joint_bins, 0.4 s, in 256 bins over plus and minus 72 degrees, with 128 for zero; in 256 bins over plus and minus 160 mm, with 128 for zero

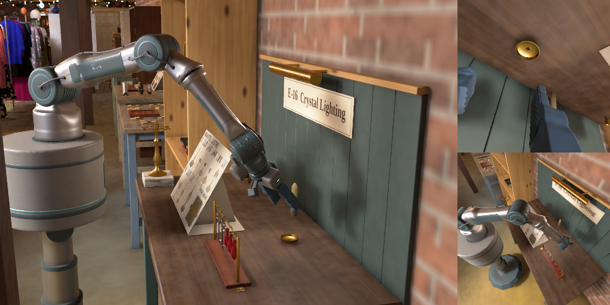R joints 52 68 70 -124 -46 72, 588 -478 148, 58 24 -78, -27 96 9, 72. Torso joints 414. Base. Camera -264 -1781 681, 45 86 -24, 89 -46 0

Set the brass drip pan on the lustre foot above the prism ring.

126 140 125 141 137 119 204 128 128 128 128
